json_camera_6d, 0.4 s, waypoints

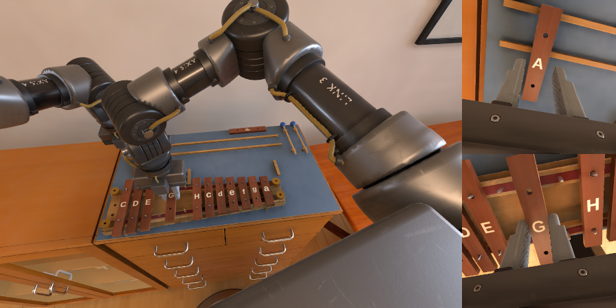R -164 112 551, 0 66 75, 99 -10 8, 23. L -325 -9 680, -1 57 82, 99 -10 8, 33. Base. Camera 1523, 0 -65 -76
{"right": {"position": [-0.164, 0.112, 0.551], "rotation": [-0.129, -0.748, 0.651, 0.992, -0.100, 0.082], "gripper": 0.023}, "left": {"position": [-0.325, -0.009, 0.680], "rotation": [-0.125, -0.819, 0.560, 0.992, -0.096, 0.082], "gripper": 0.033}, "base": [0.000, 0.000, 0.000]}

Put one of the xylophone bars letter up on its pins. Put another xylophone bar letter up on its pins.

{"right": {"position": [-0.165, 0.115, 0.555], "rotation": [-0.130, -0.748, 0.651, 0.992, -0.100, 0.083], "gripper": 0.000}, "left": {"position": [-0.325, -0.004, 0.686], "rotation": [-0.124, -0.819, 0.560, 0.992, -0.091, 0.087], "gripper": 0.033}, "base": [0.000, 0.000, 0.000]}
